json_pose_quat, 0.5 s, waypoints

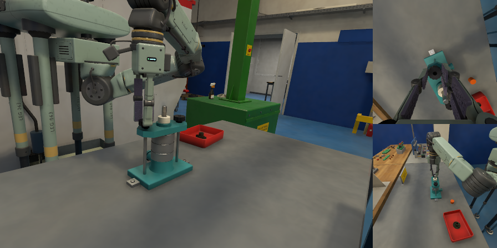R 612 -203 162, 0 0 -100, -77 63 0, 29. Base. Camera 899 -559 273, -44 86 -27, 88 47 7
{"arm": {"position": [0.612, -0.203, 0.162], "rotation": [0.002, 0.428, -0.904, 0.000], "gripper": 0.029}, "base": [0.000, 0.000, 0.000]}

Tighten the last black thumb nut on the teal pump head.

{"arm": {"rotation": [-0.001, -0.124, -0.992, 0.002], "gripper": 0.000}}
